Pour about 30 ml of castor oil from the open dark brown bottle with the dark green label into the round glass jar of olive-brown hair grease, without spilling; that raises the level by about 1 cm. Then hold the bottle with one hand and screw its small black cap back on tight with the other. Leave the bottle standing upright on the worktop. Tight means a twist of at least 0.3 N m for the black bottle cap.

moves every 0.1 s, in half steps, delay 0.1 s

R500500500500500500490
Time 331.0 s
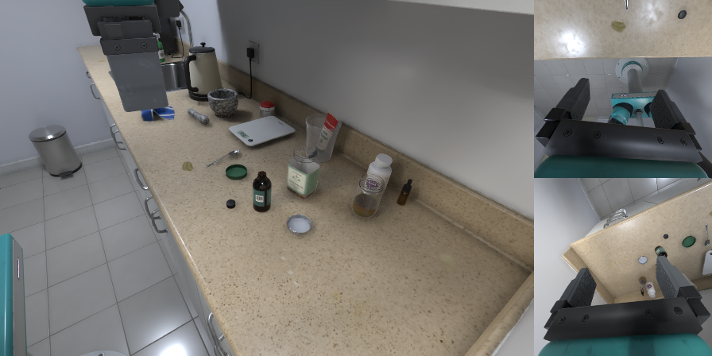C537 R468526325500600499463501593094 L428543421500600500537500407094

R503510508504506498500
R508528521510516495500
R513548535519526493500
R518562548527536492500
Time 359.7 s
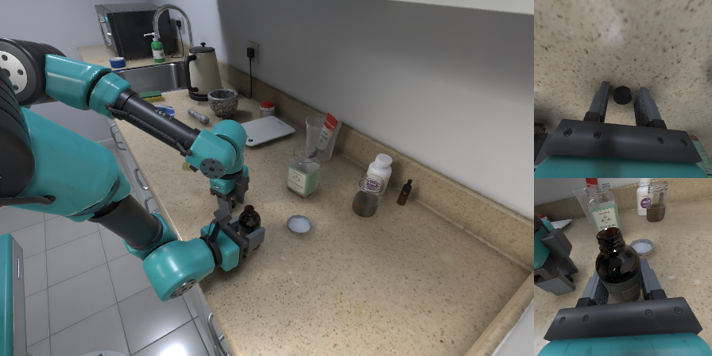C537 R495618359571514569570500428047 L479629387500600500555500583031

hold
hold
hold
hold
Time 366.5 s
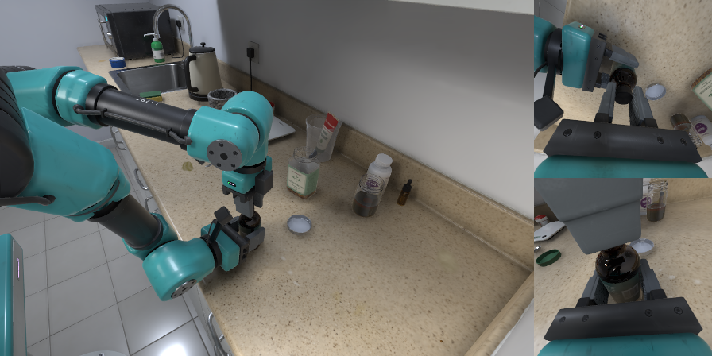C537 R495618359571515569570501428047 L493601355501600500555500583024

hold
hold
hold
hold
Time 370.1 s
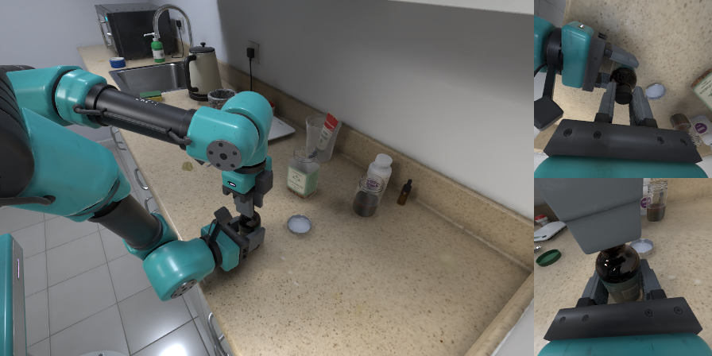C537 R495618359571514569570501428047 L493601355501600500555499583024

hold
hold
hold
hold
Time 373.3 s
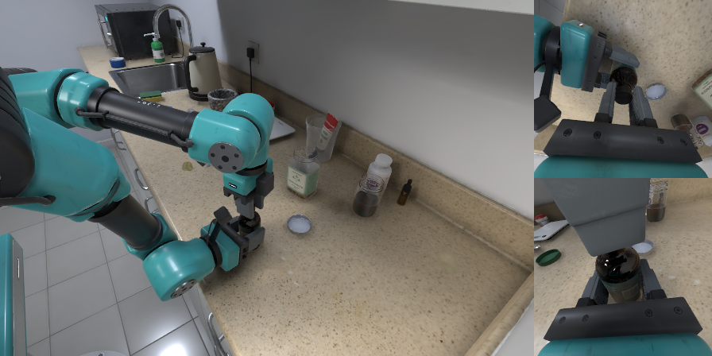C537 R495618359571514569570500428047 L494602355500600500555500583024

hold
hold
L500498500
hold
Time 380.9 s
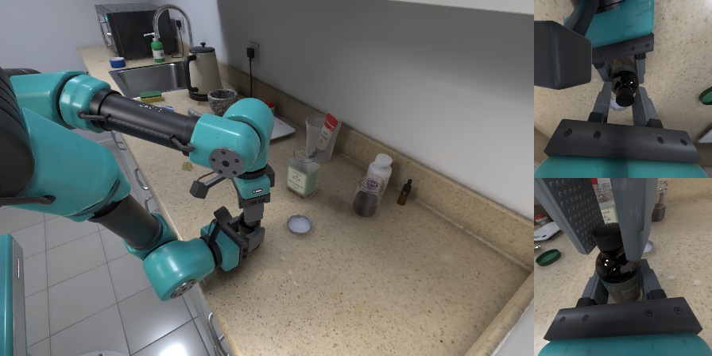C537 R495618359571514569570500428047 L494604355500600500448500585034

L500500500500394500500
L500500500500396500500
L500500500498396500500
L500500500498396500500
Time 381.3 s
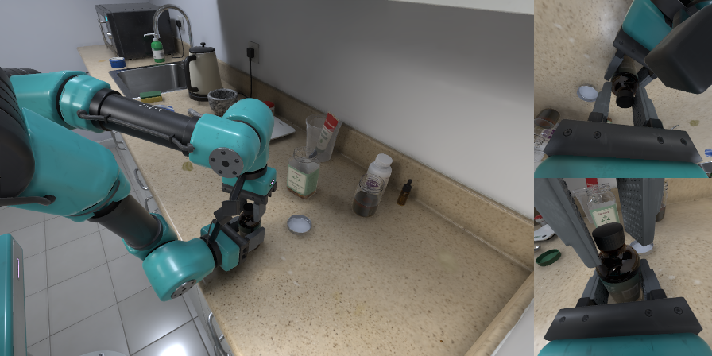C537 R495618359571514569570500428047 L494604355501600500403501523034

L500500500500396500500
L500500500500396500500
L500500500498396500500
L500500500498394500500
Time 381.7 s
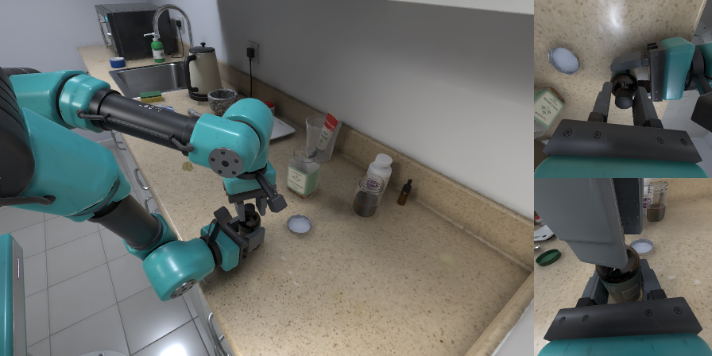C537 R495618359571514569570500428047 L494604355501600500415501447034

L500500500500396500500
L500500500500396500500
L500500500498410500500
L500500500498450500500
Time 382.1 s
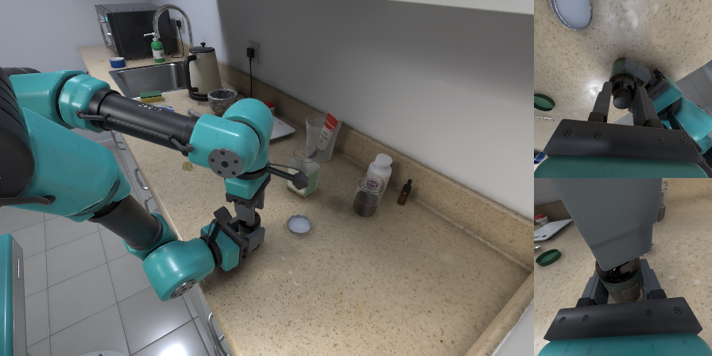C537 R495618359571514569570500428047 L494604355501600500474500404034

L500500500500482500500
hold
L500500500500502500466
L500500500500502500500
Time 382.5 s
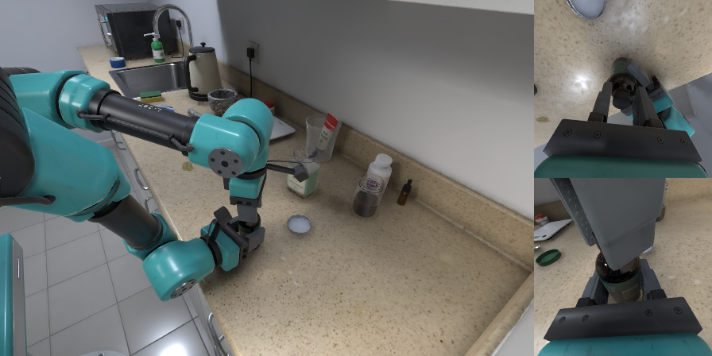C537 R495618359571514569570500428047 L494604355501600500481500402030

hold
hold
L498500500500514500500
L498500500500552500500
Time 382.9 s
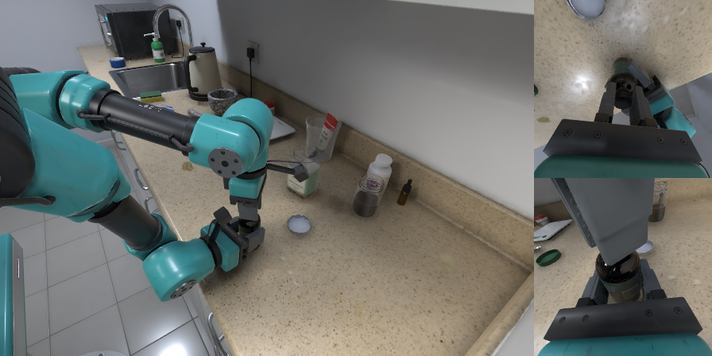C537 R495618359571514569570500428047 L494604355501600500477500403024

L500500500500588500500
L500500500502604500500
L500500500502606500500
L500500500502606500500
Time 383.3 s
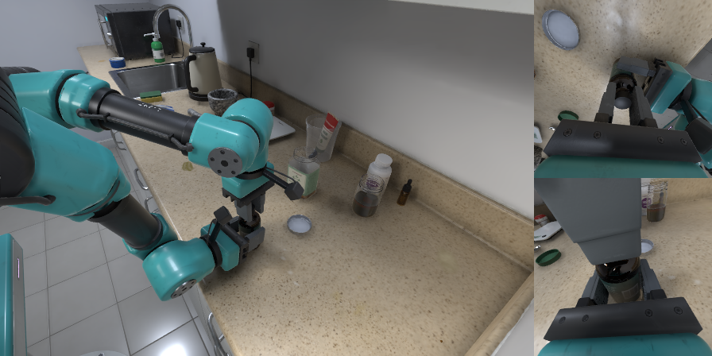C537 R495618359571514569570500428047 L494604355501600499418500442024

L500500502502606500500
L502498502502606500500
L502498502502604500500
L502498502502594498500
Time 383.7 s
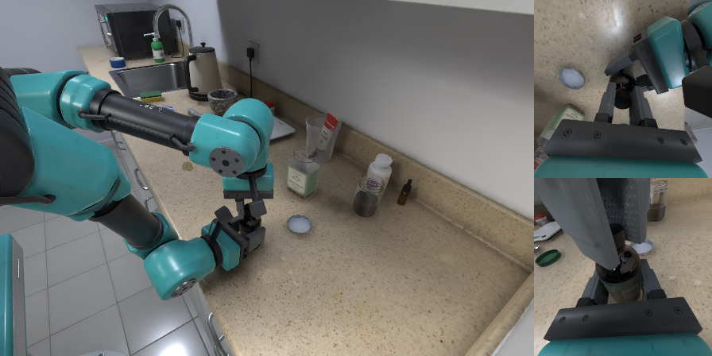C537 R496618359571515569570501428047 L494604355500600499402500518024

L502498502502582498500
L502498500502570498500
L504498500502558498500
L504498500500550498500
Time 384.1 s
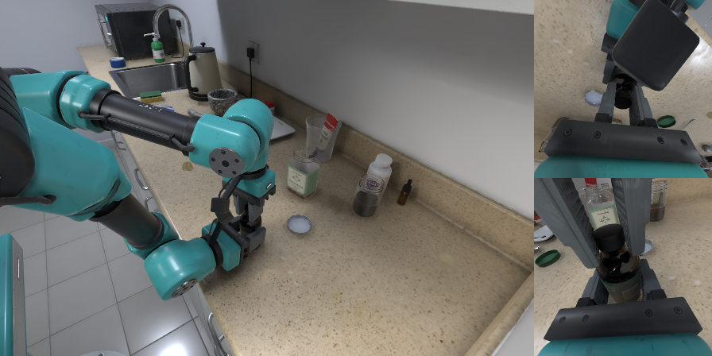C537 R496618359571515569569501428047 L493604355500600500425500566024

L504498502500544498500
L504498502502538498500
L504498500502532498500
L504498500500518498500
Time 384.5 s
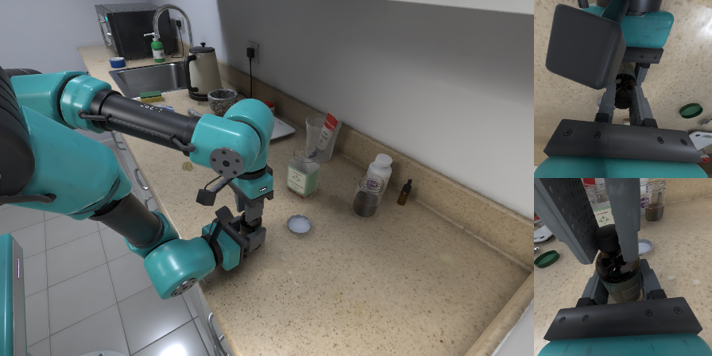C537 R496618359572515568569501427047 L493604355499600500446500584024

hold
hold
hold
hold
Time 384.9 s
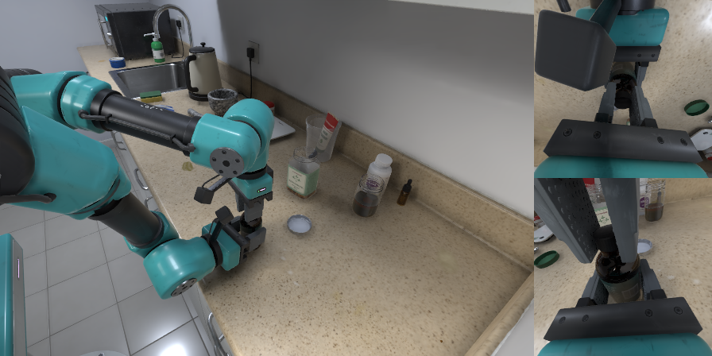C537 R496618359572515568569501427047 L493604355499600500447500585024

hold
hold
hold
hold
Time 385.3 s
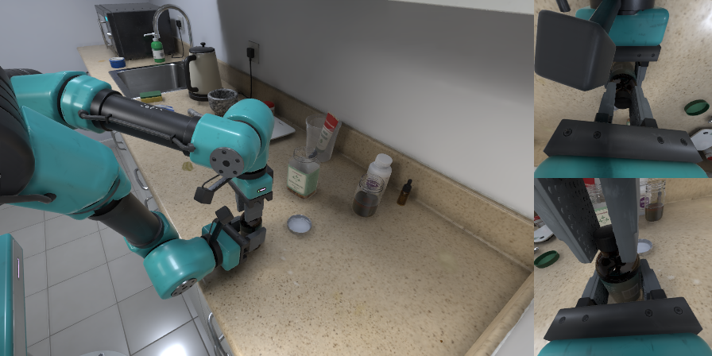C537 R496618359572515568569501427047 L493604355499600500447500585024

hold
hold
hold
R500500500500500500500 L500500500500500500500
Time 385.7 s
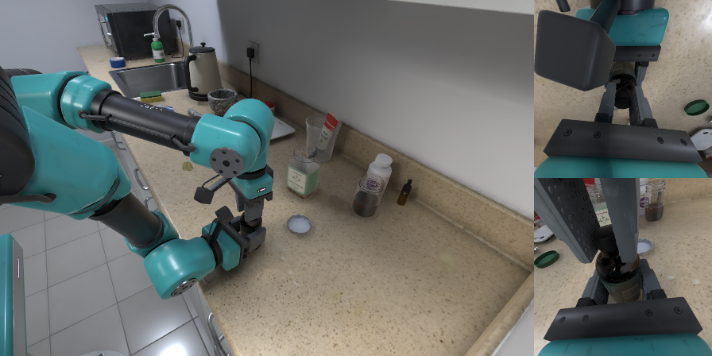C537 R496618359572515568569501427047 L493604355499600500447500585024

hold
hold
hold
R500500500500498500521 L500500500500500500520
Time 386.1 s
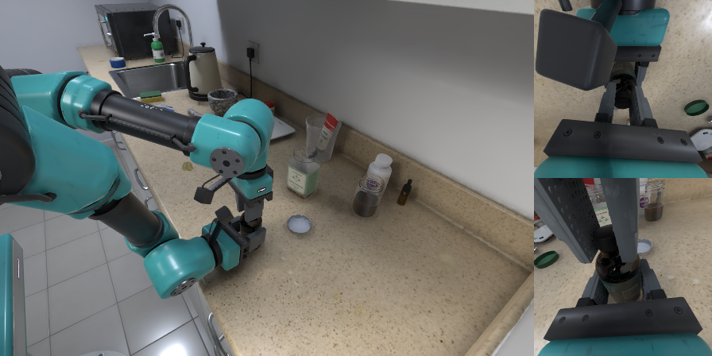C537 R496618359572515568568501427047 L493604355499600499447500585024

hold
hold
hold
R498500500500500500512 L500498500500500500516
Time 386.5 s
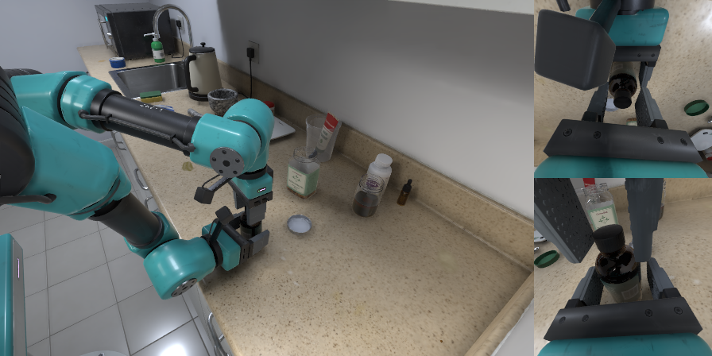C537 R496618359572515568569501427068 L493604355499600499447500585044

R487498491500498498500 L500482500500502498500
R474494478 L498458500
R461488465500498498500 L488434499500502498500
R451484458 L476418500
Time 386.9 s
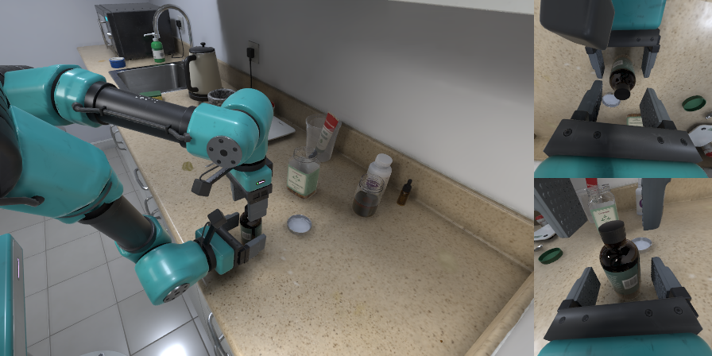C537 R491617355571514569570500428080 L492596355501600500448501585059

R451478456 L464418499
R457472459 L456428501
R468472470 L458446501
R476476478 L466460501
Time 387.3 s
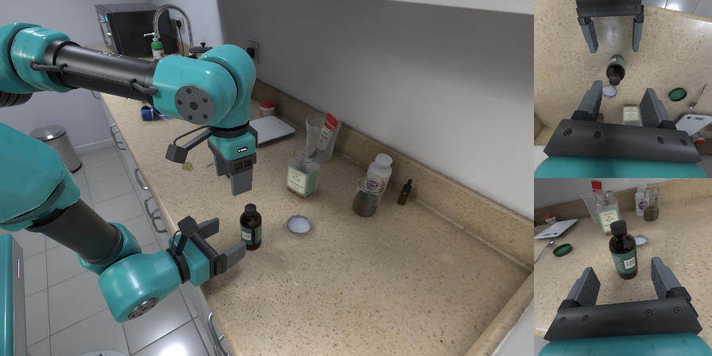C537 R481611346571514569570500428080 L484580355501600500448501586059

R487486489 L480480500
hold
hold
hold
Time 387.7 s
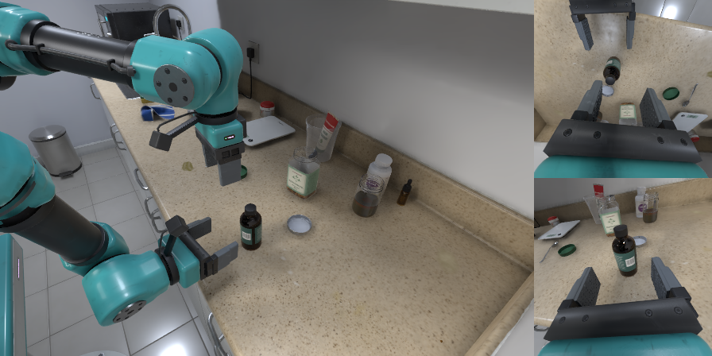C537 R480609345571514569570500428080 L481577355501600500448501586059

hold
hold
hold
hold
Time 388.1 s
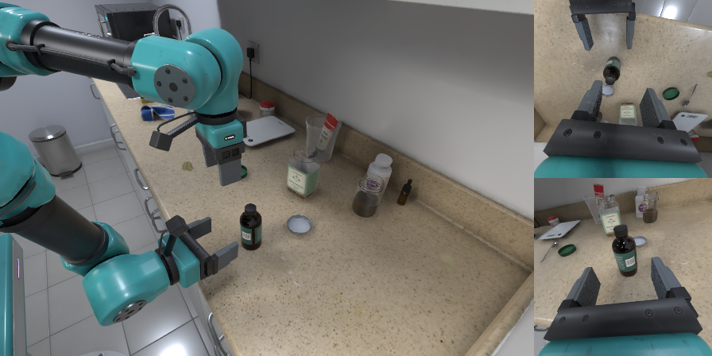C537 R480609345571514569570500428080 L481577355501600500448501586059

hold
hold
hold
hold
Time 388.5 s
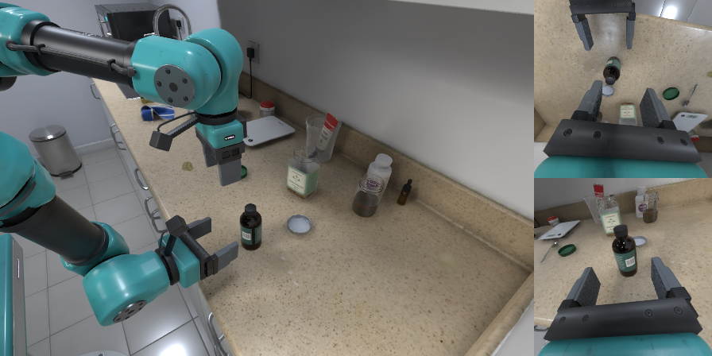C537 R480609345571514569570500428080 L481577355501600500448501586059

hold
hold
hold
hold
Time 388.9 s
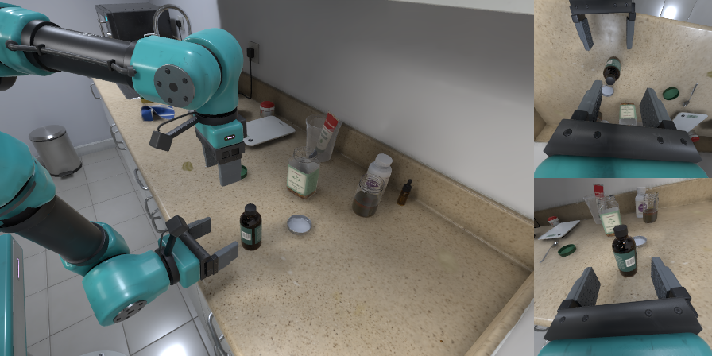C537 R480609345571514569570500428080 L481577355501600500448501586059

hold
hold
hold
hold
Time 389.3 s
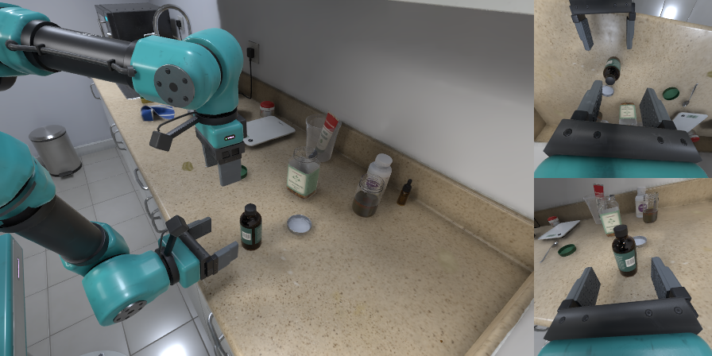C537 R480609345571514569570500428080 L481577355501600500448501586059

hold
hold
hold
hold
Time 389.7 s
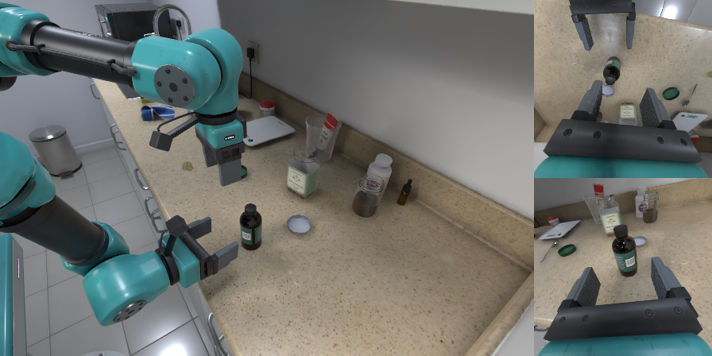C537 R480609345571514569570500428080 L481577355501600500448501586059

hold
hold
hold
hold
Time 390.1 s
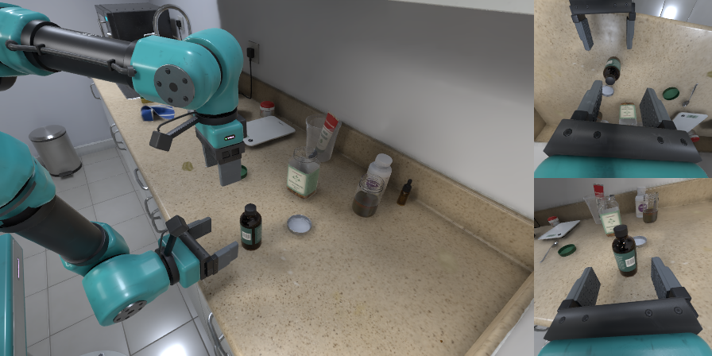C537 R480609345571514569570500428080 L481577355501600500448501586059

hold
hold
hold
hold
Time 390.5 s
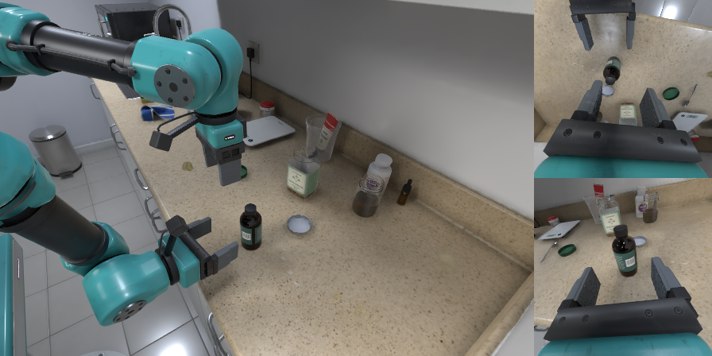C537 R480609345571514569570500428080 L481577355501600500448501586059

done
